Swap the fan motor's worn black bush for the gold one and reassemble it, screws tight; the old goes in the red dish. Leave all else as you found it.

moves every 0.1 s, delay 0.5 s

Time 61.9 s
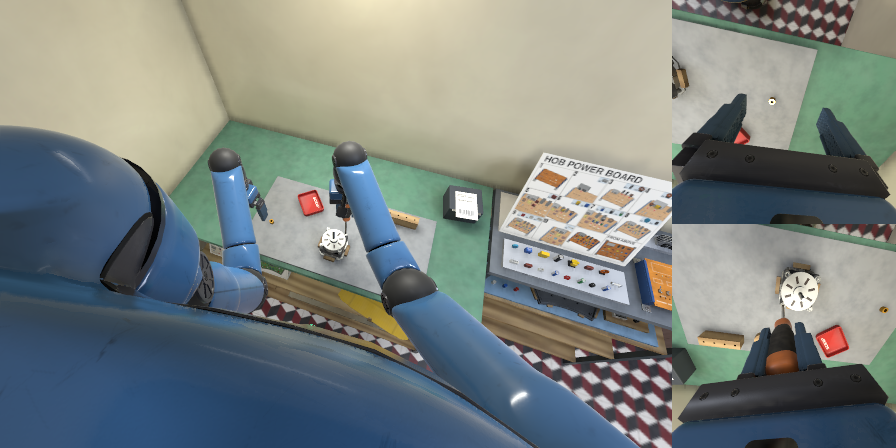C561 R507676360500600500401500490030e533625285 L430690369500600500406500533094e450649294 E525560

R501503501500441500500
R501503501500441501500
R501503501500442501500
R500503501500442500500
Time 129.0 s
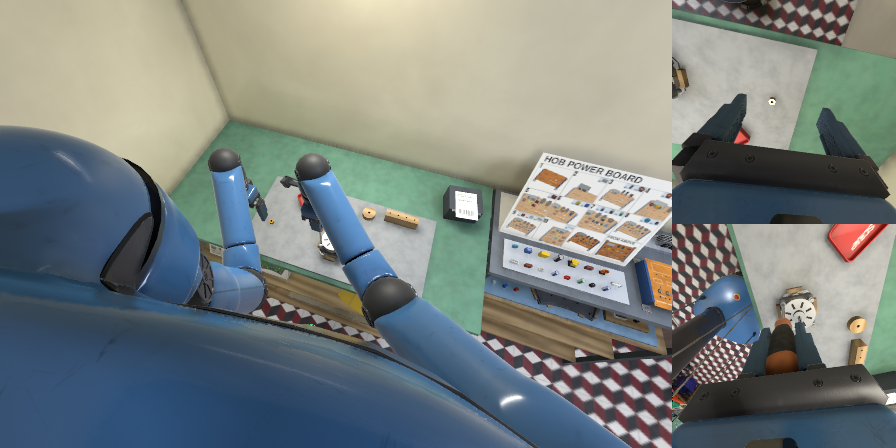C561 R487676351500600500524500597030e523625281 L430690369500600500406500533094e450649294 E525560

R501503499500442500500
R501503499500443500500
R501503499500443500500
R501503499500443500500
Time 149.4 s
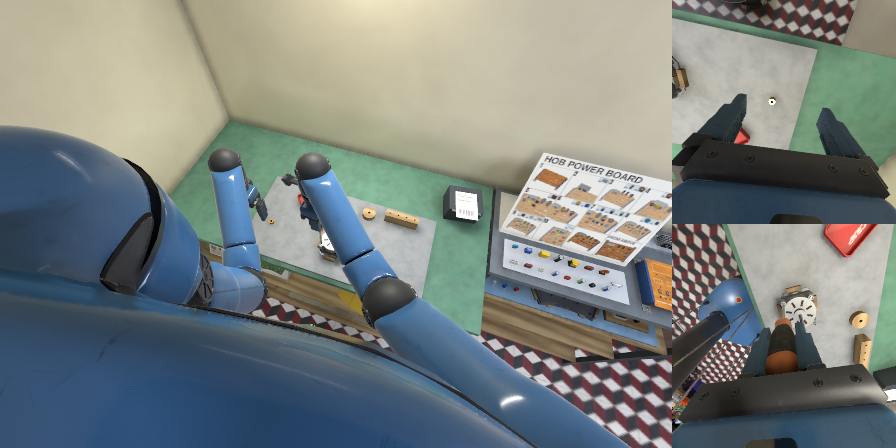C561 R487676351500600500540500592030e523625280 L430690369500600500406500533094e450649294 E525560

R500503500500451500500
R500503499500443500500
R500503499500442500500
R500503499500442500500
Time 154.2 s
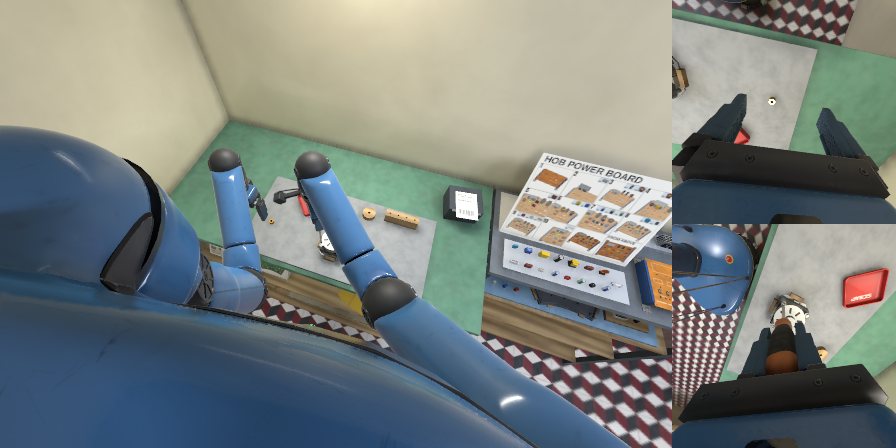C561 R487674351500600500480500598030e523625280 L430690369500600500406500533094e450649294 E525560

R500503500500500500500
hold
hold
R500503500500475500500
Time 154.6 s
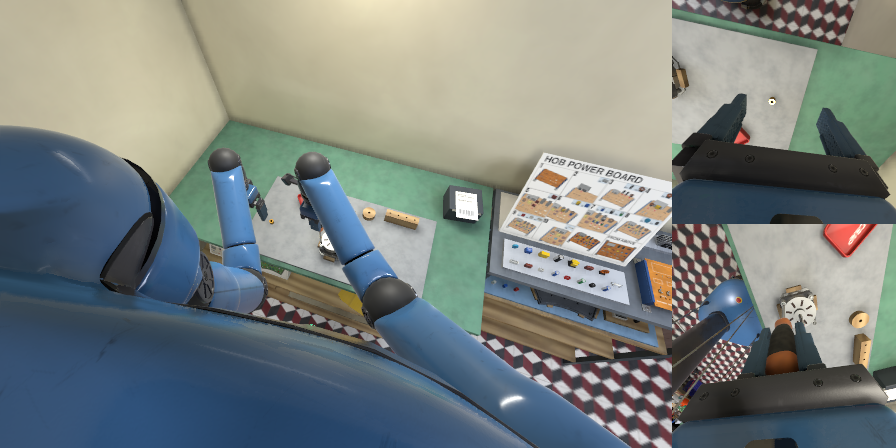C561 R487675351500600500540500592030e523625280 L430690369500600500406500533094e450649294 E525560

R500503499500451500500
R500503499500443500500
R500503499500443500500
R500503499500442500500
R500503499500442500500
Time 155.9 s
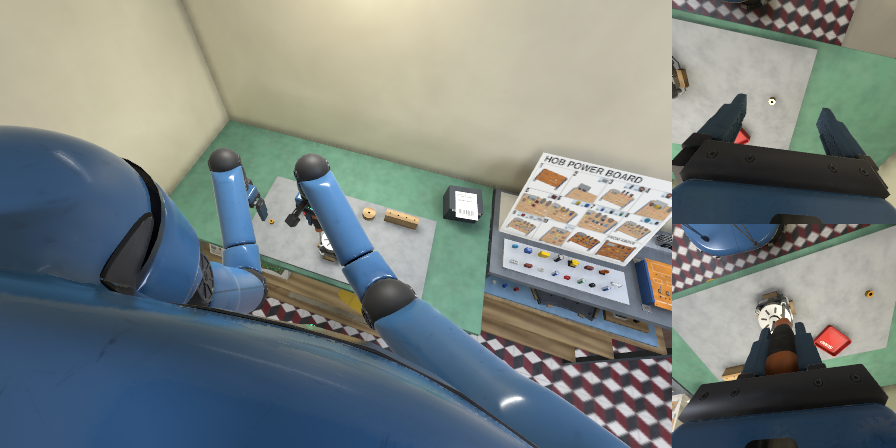C561 R487675351500600500405500532030e523625280 L430690369500600500406500533094e450649294 E525560

R501503500500442500500
R501503500500442500500
R501503500500442500500
R501503500500442500500
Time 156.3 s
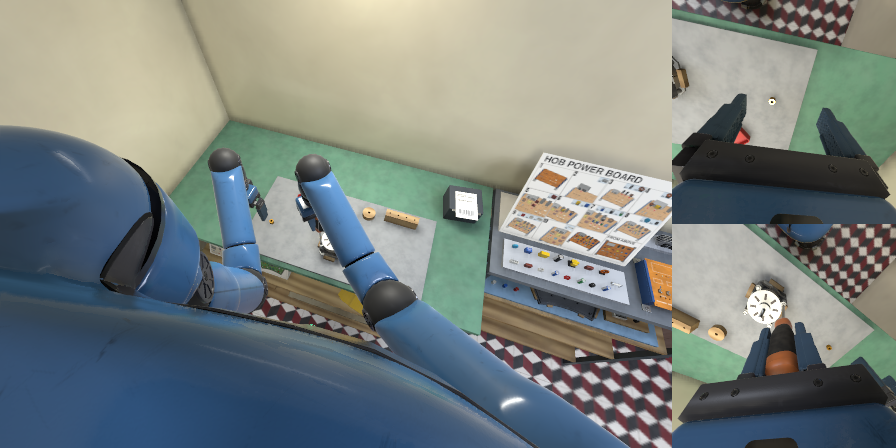C561 R487675350500600501415500448030e524626280 L430690369500600500406500533094e450649294 E525560

R501503500500441500500
R501503500500442500500
R501503501500442500500
R501502501500446500500
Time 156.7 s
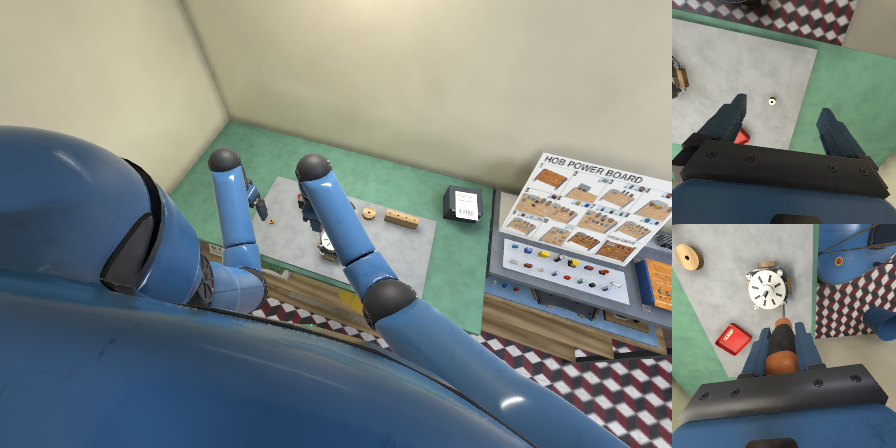C561 R487675350500600500485500401030e524626280 L430690369500600500406500533094e450649294 E525560

R500498500500466500500
R500494500500492500500
R500494499500522500500
R500497499500545500500
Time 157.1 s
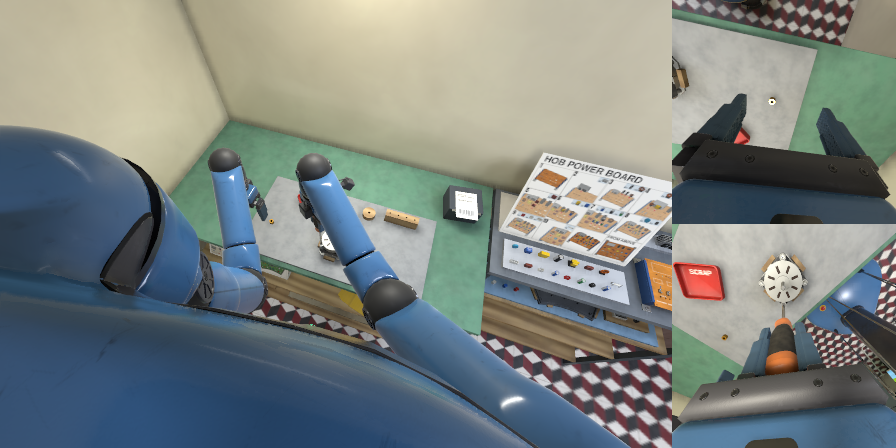C561 R488675351500600500566500425030e524626280 L430690369500600500406500533094e450649294 E525560

R500499499500554500500
R500499499500556500500
R500499499500557499500
R499500499500557499500
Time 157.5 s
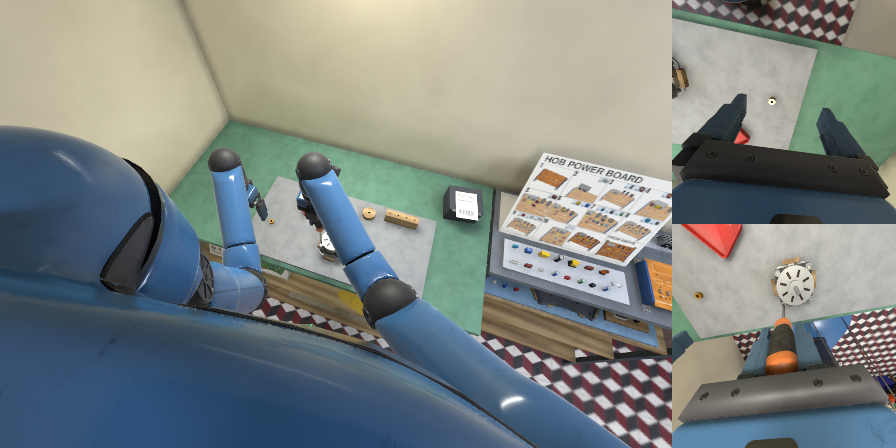C561 R488674351500600500594500465030e524625280 L430690369500600500406500533094e450649294 E525560

R499500499500557500500
R500500499500557500500
R500499500501557500500
R499499500501557500500
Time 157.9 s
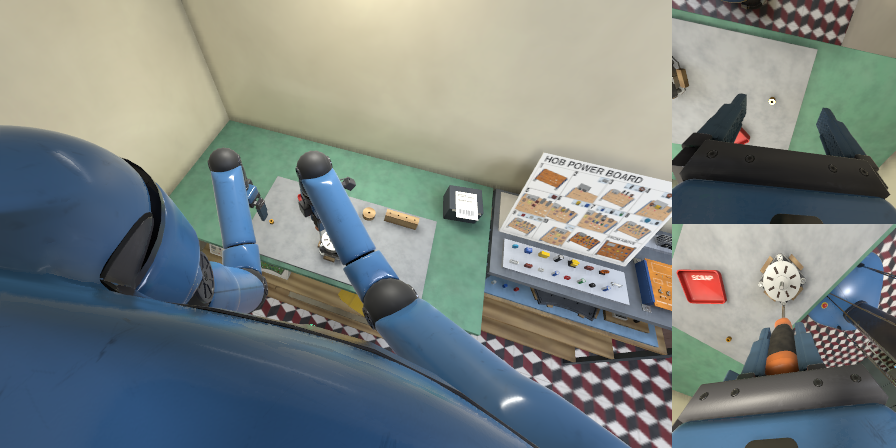C561 R488674350500600500544500410030e524626280 L430690369500600500406500533094e450649294 E525560

R499499499500556500500
R499499500500556500500
R499500501500557500500
R499500500500557500500
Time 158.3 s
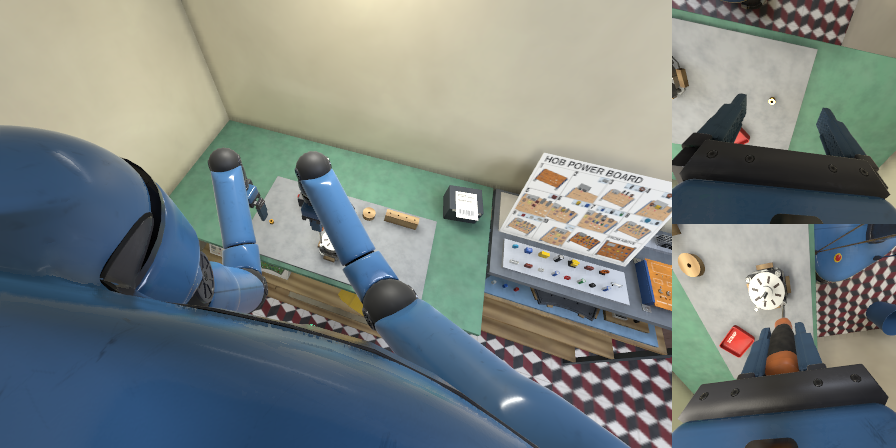C561 R488674350500600500459500409030e524626280 L430690369500600500406500533094e450649294 E525560

R500499500500557500500
R500499500501557500500
R500500501501557500500
R500500501500557500500
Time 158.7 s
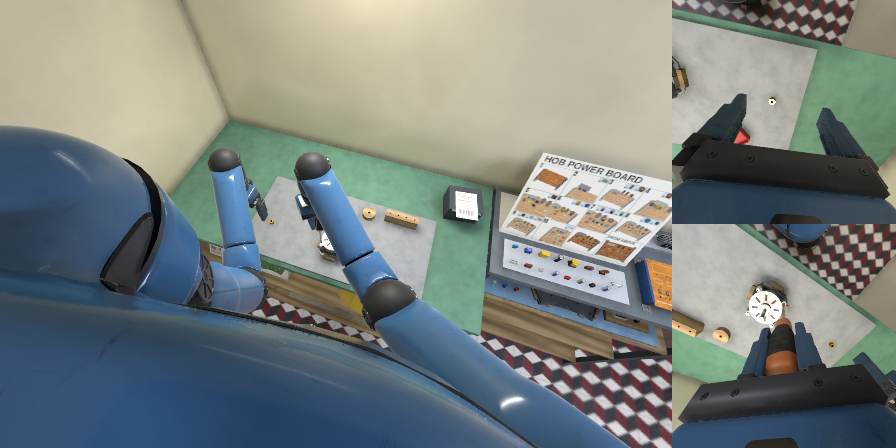C561 R487674350500600500404500473030e523626280 L430690369500600500406500533094e450649294 E525560

R501499501500557500500
R501499500500557500500
R501500500501557500500
R501500500501553500500
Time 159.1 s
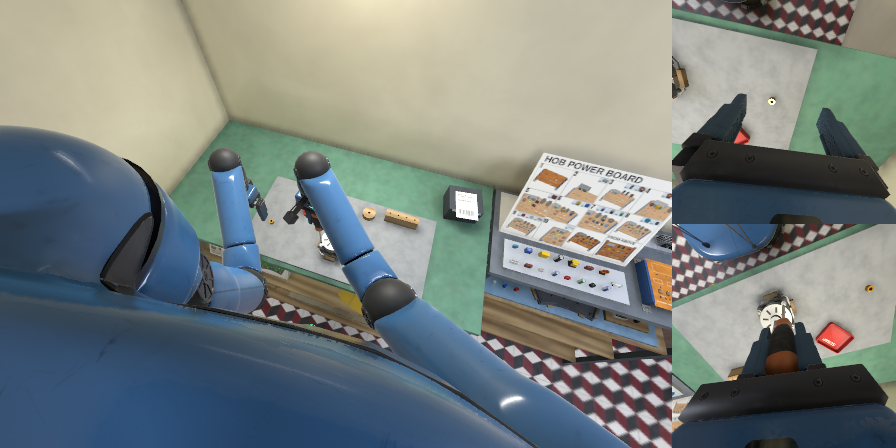C561 R487674350500600500417500556030e523625280 L430690369500600500406500533094e450649294 E525560

R500504500500533500500
R500508500
R500506499
hold
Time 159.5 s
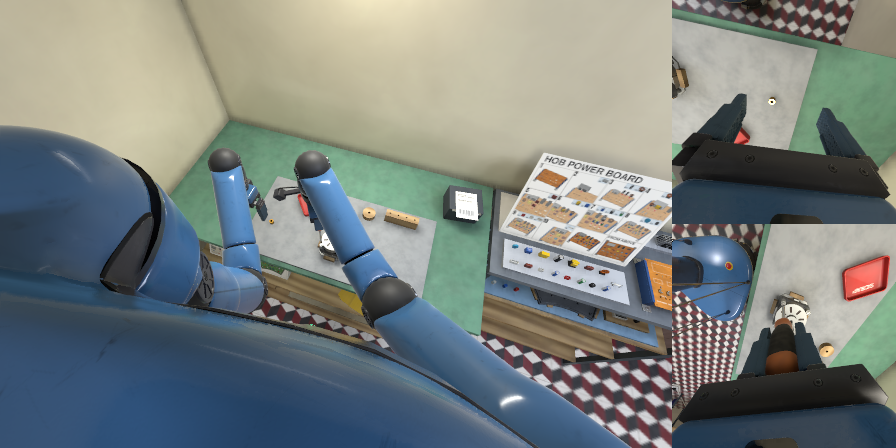C561 R487674351500600500490500599030e523625280 L430690369500600500406500533094e450649294 E525560

R500503500500500500500
hold
R500503500500496500500
R500503499500475500500
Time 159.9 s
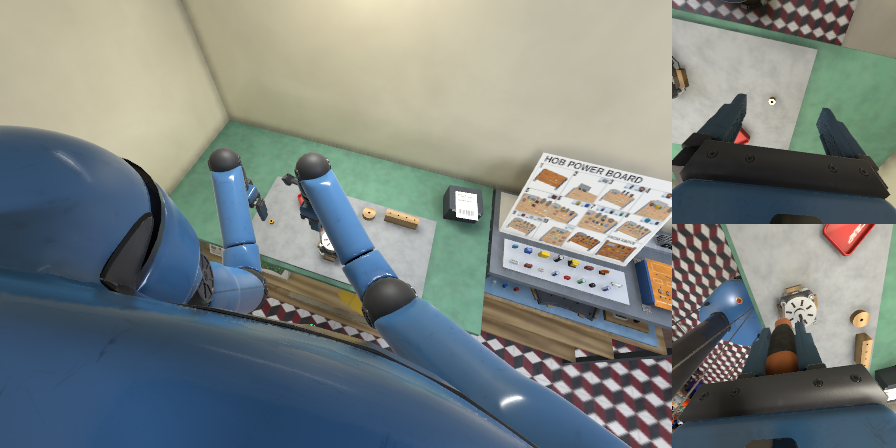C561 R487675351500600500540500592030e523625281 L430690369500600500406500533094e450649294 E525560

R500503499500453500500
R500503499500443500500
R500503499500441500500
R500503499499441500500
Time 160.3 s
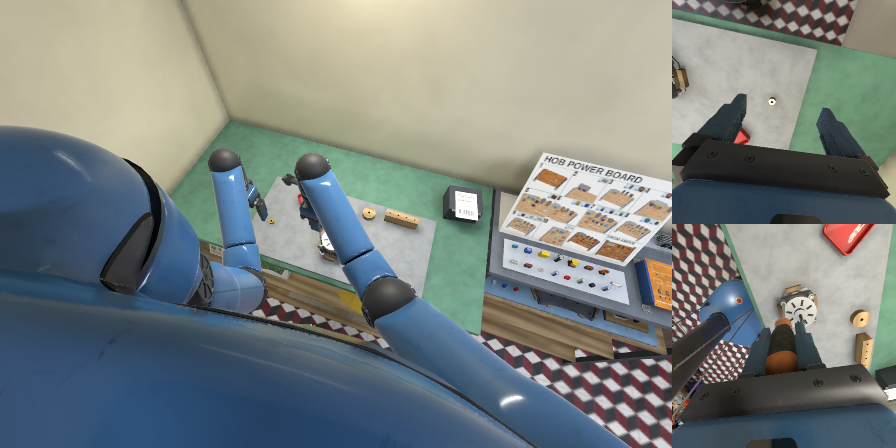C561 R487676351500600500540500591030e523625281 L430690369500600500406500533094e450649294 E525560

R500503499499440500500
R500503499500440500500
R501503499500440500500
R501503499500441500500
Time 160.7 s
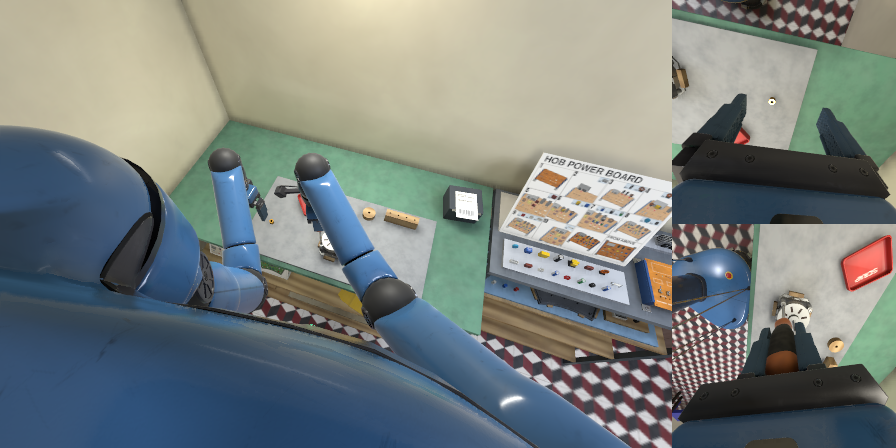C561 R487675351500600500483500599030e523625280 L430690369500600500406500533094e450649294 E525560

R501503499500441500500
R501503499500441500500
R501503499500441500500
R501503500500441500500
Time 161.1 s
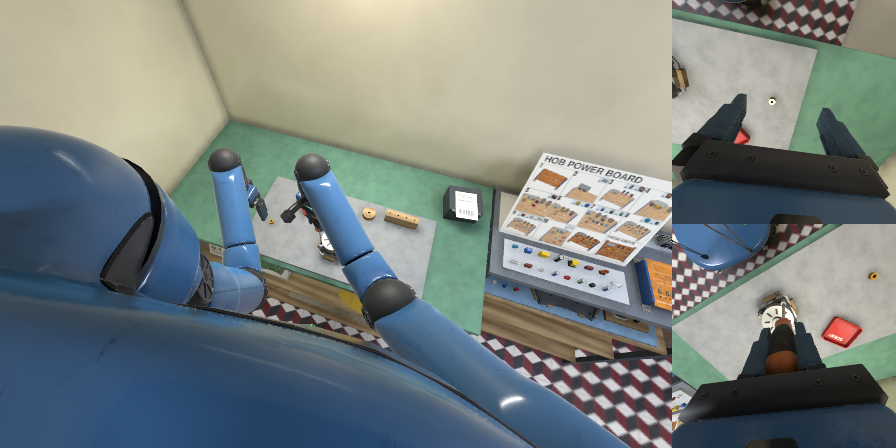C561 R487675351500600500413500548030e523625280 L430690369500600500406500533094e450649294 E525560

R501503500500441499500
R501503500500441499500
R501503500500440500500
R501503500499440500500
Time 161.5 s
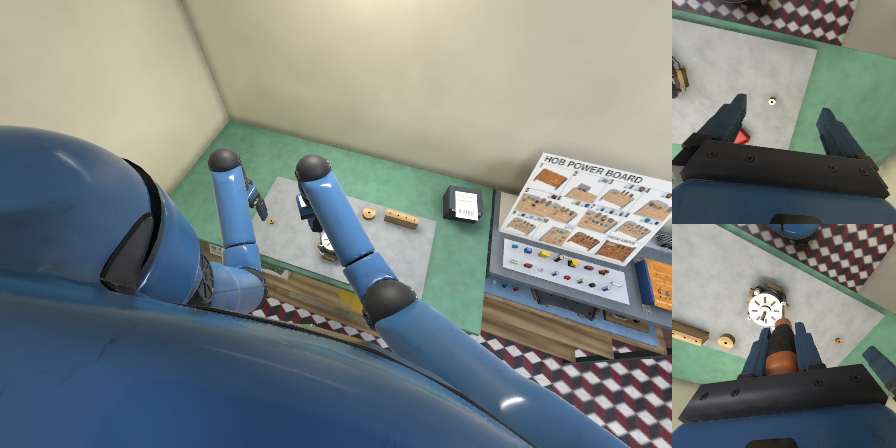C561 R487675350499600500407500463030e524626280 L430690369500600500406500533094e450649294 E525560

R501502500500445500500
R501498500500464500500
R501492500500484500500
R500488500
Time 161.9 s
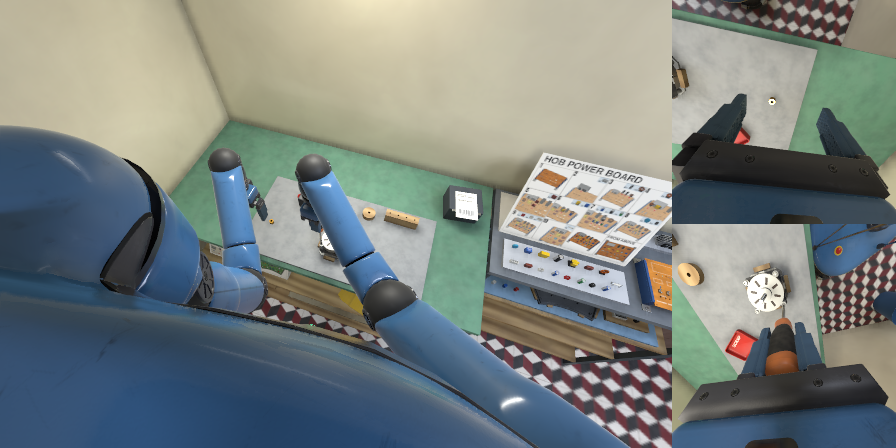C561 R487675350500600500470500404030e524626280 L430690369500600500406500533094e450649294 E525560

R500489500
R500494499
hold
hold
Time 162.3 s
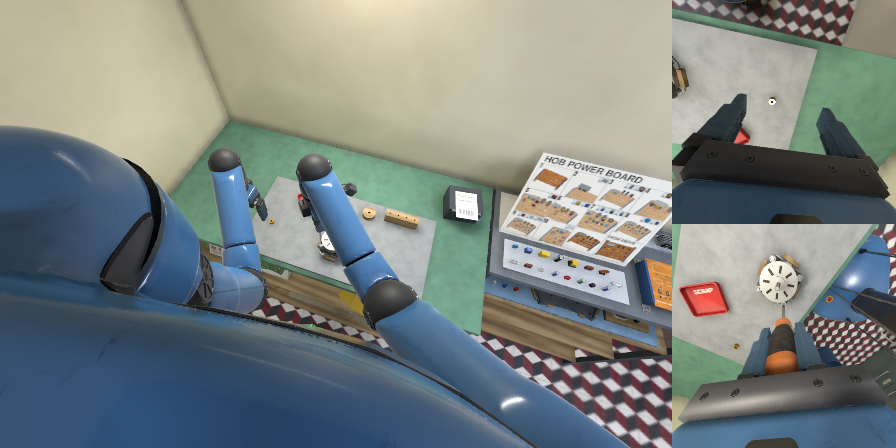C561 R488675350500600500543500410030e524626280 L430690369500600500406500533094e450649294 E525560

hold
R511499501499498500500 L512500497
R524499502498497500500 L525501495
R537500502498496500500 L538501493
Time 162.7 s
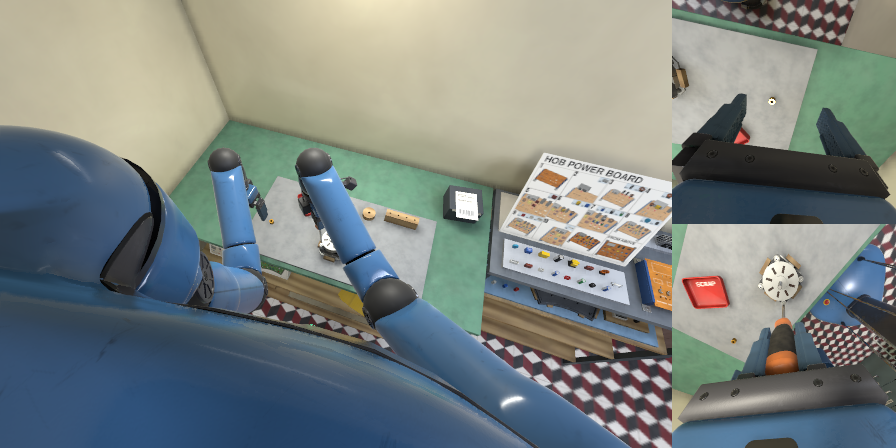C561 R488671350500600500547500412030e524625280 L430690369500600500406500533094e450649294 E525560

R546500503498495500500 L547500490
R551500506499494500500 L551500489
R552499507500494500500 L552501489
R552500508500494500500 L553501489499499499500
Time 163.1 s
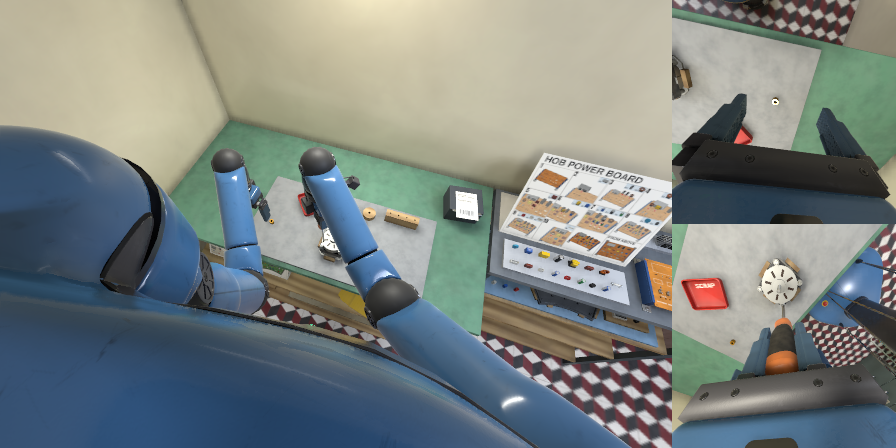C561 R491671351500600499548499412030e525626280 L434690368500600500406500533094e451649293 E525560

R551500508501494500500 L553501489
R551499509501495500500 L553501489500500499500
R551500508501495499500 L553501489
R552499508501494499500 L550501490
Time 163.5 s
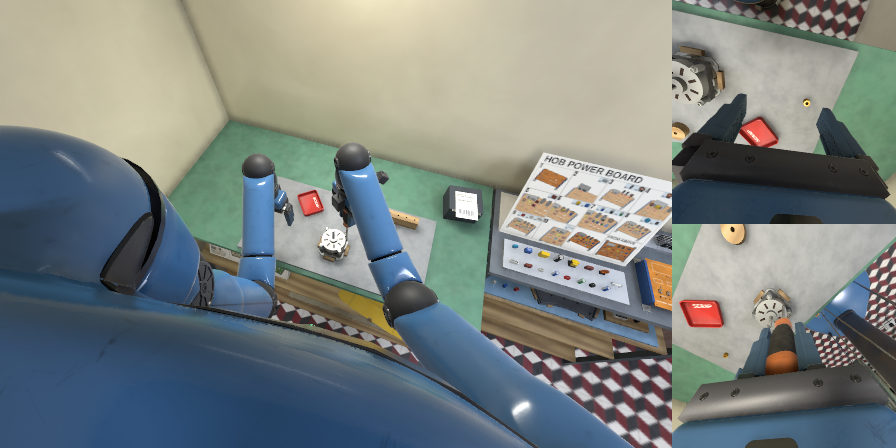C561 R511671353499600497555498417030e533629280 L454690364499600500406499533094e455651287 E525560

R552499508501494500500 L545501491
R548499508501495500500 L536500493
R542499506501496500500 L525500495501500499500
R533498505501496499500 L512500497
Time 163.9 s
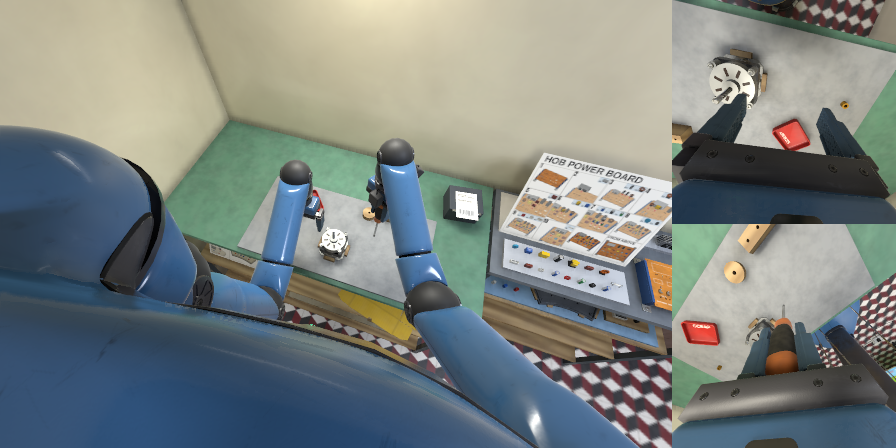C561 R534671356499600498562499422030e544631280 L478691359500600500405500533094e459651284 E525560

R522498503
R511499501500499500500
hold
hold
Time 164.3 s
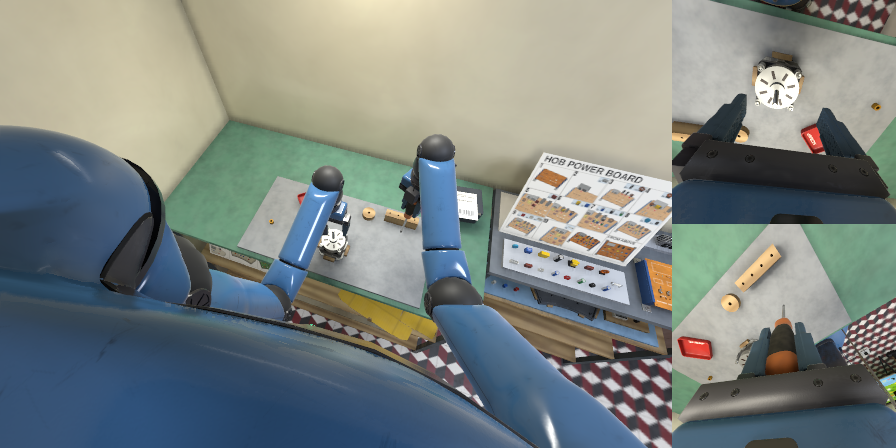C561 R556671360499600499569500427030e553630282 L496691356500600500406500533094e463651285 E525560

hold
L500508500500500500460
L500516500500500500460
L500519499500500500460
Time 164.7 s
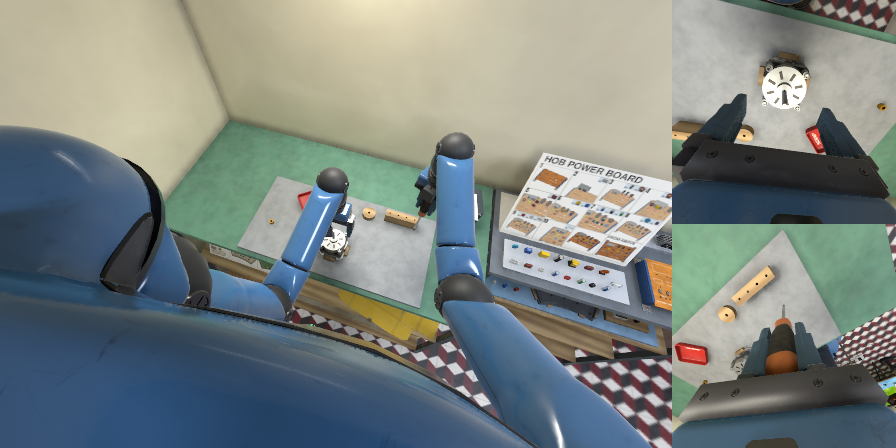C561 R565671361500600500571500430030e558629283 L498691355500600501405500533094e464651285 E525560

L500519499
L500518500500500500460
L500517500500500500460
L500513500500500500474
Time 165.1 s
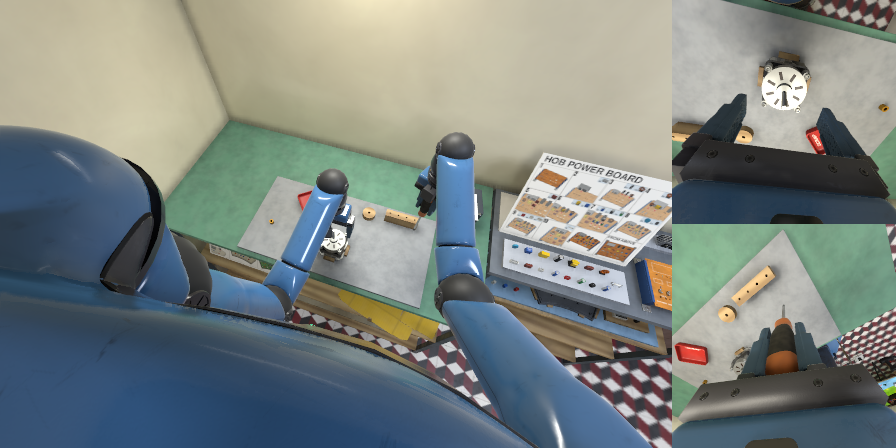C561 R565671361500600500571500430030e558629283 L497694355500600500405500533094e464651285 E525560

L500509500
L500504500
hold
hold
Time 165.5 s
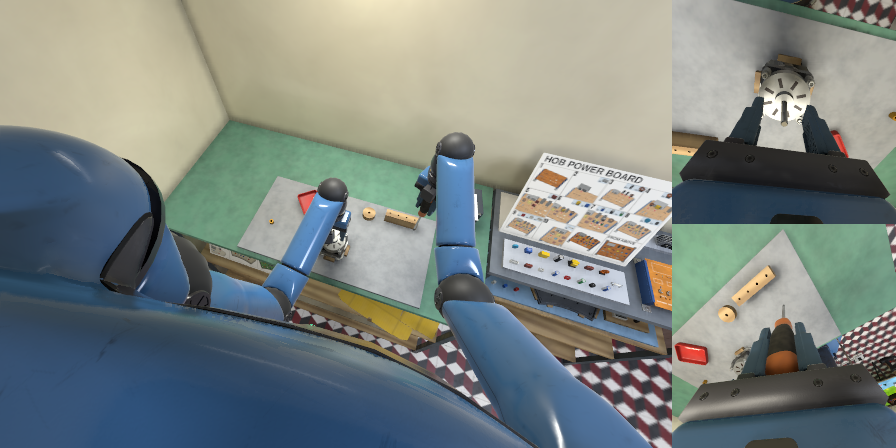C561 R565671361500600500571500430030e558629283 L498703355500600500405500533045e463651284 E525560

L500500500500500500474
hold
hold
hold
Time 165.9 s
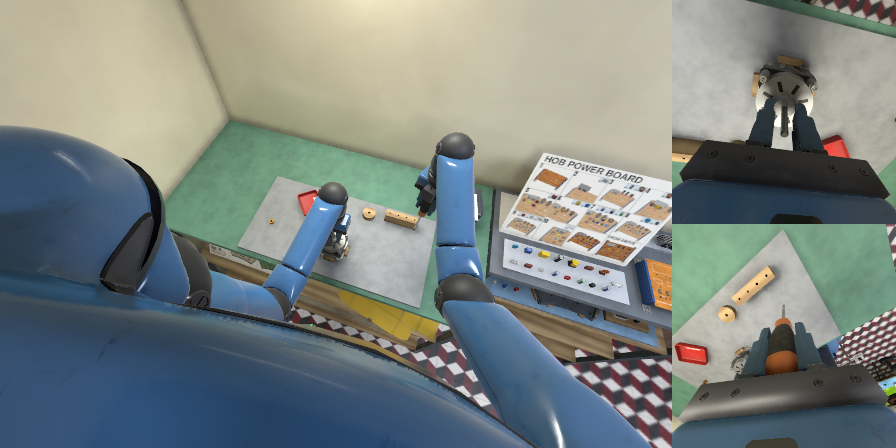C561 R565671361500600500571500430030e558629283 L498706355500600500405500533026e463651283 E525560

hold
hold
L500497500
L500494500
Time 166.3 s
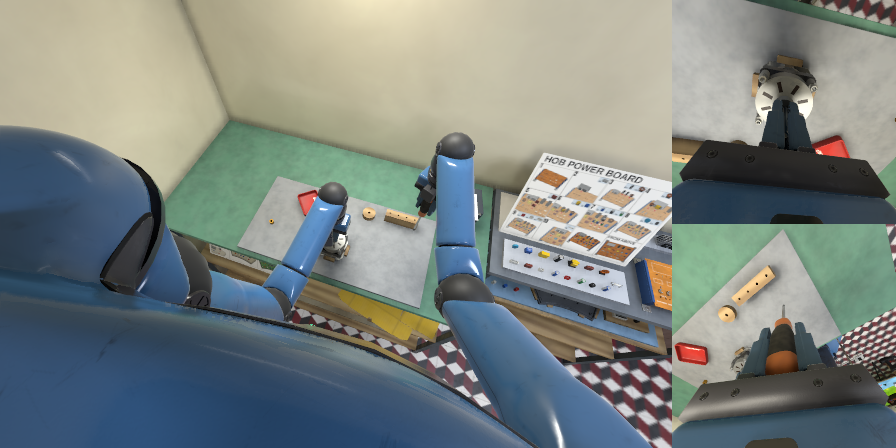C561 R565671361500600500571500430030e558629283 L498706355500600500405500533007e463651283 E525560

L500492499
L500492499
L500494500
L500496500
L500496500
hold
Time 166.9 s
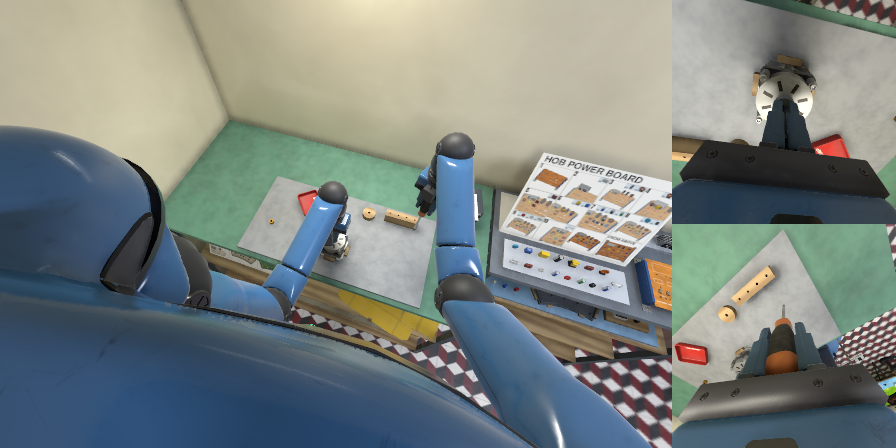C561 R565671361500600500571500430030e558629283 L498705355500600500405500533007e463651283 E525560

hold
L500488499
L500477499
L502474501
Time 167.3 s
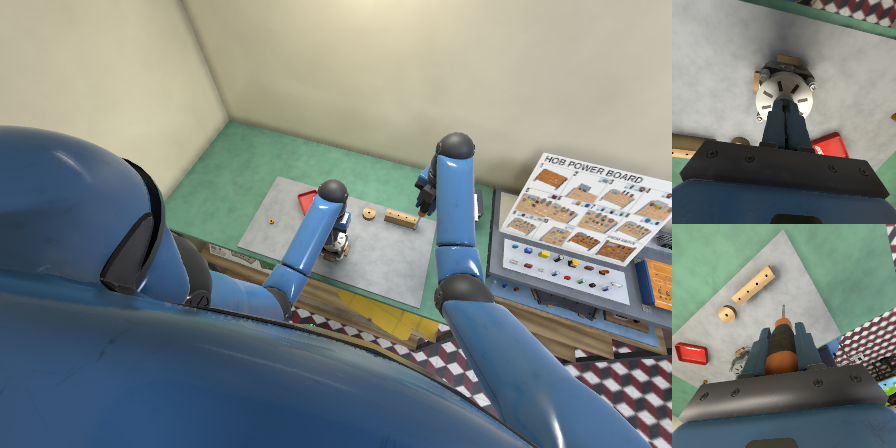C561 R565671361500600500571500430030e558629283 L498703355500600500405500533007e463651283 E525560

L504478504
L510485510
L516492516
L523496523
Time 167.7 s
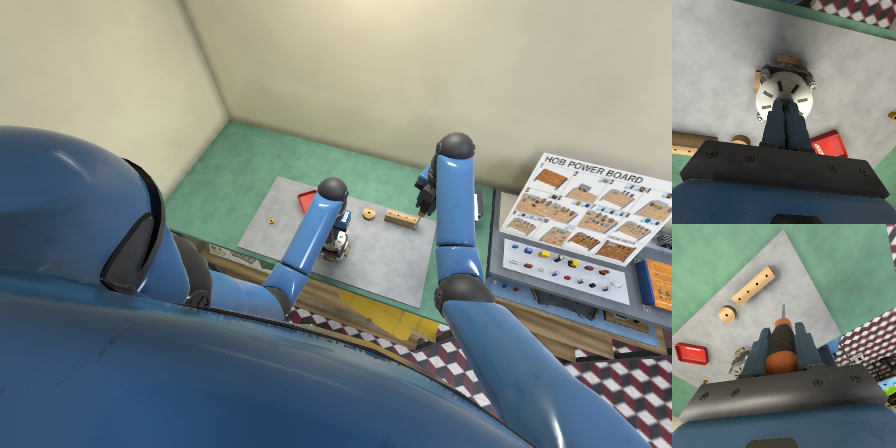C561 R565671361500600500571500430030e558629283 L498700355500600500405500533007e463651283 E525560

L530498529
L534498533
L535497534
L534497534
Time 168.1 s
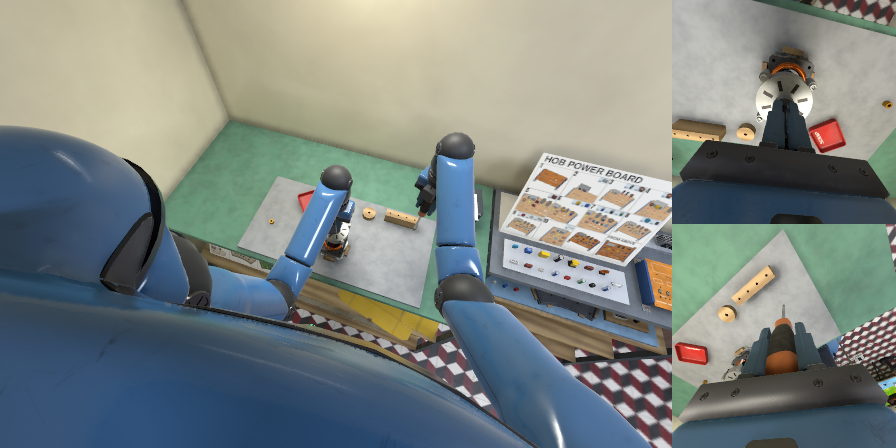C561 R565671361500600500571500430030e558629284 L501692359500600500405500533007e465650288 E525560

L532497533
L528498528
L522500522
L514506514
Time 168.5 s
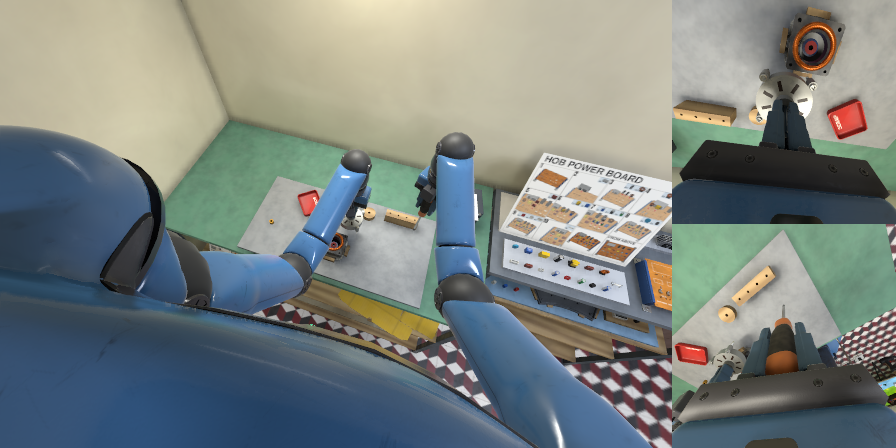C561 R565671361500600500571500430030e558629283 L514692372500600499405500533007e474645301 E525560

L508512507
L503516502
L500515500
L500508500
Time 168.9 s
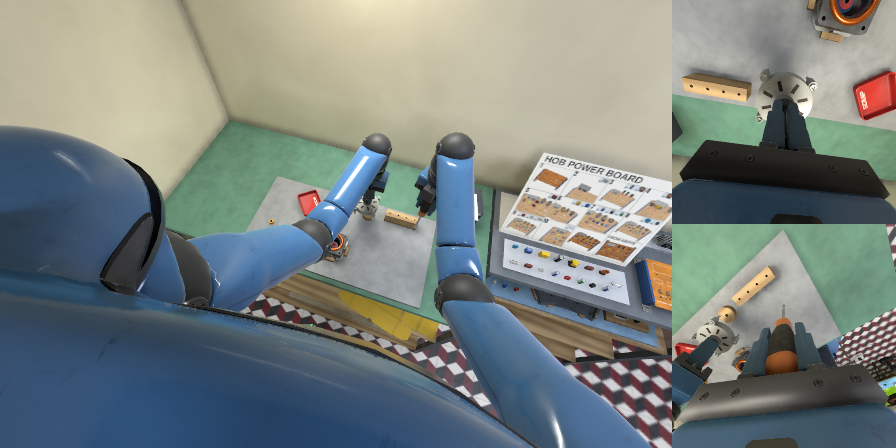C561 R565671361500600500571500430030e558629283 L527692385500600499406500533007e485633316 E525560

hold
L500498499
hold
hold
